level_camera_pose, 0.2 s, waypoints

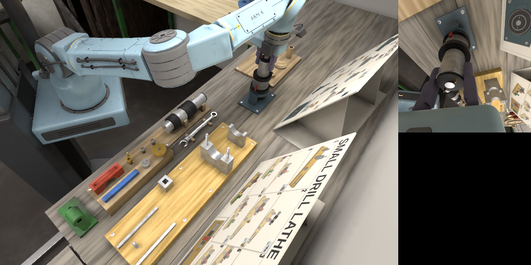R 204 479 635, 0 100 0, 67 0 -74, 37. Base. Camera 636, -2 78 62, 100 2 0
R551620409500600500567500426037 B500500500

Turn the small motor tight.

R550620408499600500533501406031
